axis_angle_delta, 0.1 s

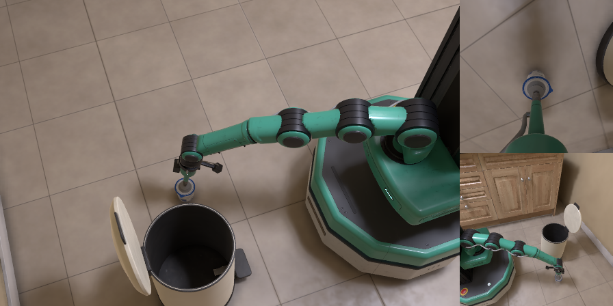R 639 -252 65, 14 -6 -99, 41 91 1, 0. Camera 779 581 1823, -16 -45 -88, -94 33 0

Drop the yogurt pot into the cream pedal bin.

position: -0.1 0.0 0.2; rotation: -0.41 -0.91 0.02 0.2
